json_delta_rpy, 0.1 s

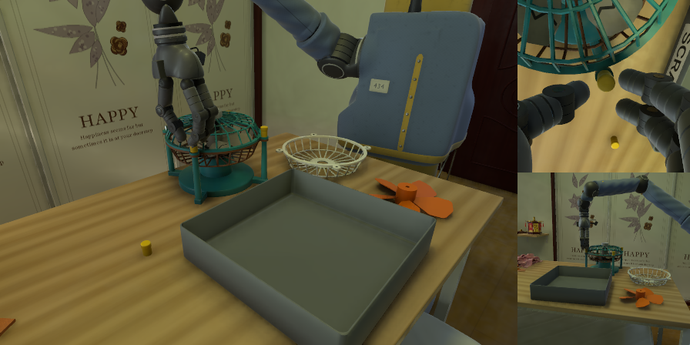R 844 -251 170, -5 7 -100, -3 100 7, 25, tips 0 -25 176, 15 23 178, -15 23 178. Base. Camera 1295 236 384, -75 -51 -43, -56 83 -1

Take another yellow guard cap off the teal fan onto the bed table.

{"arm": {"position": {"x": -0.6, "y": 0.8, "z": -4.8}, "grip": 0.17}}
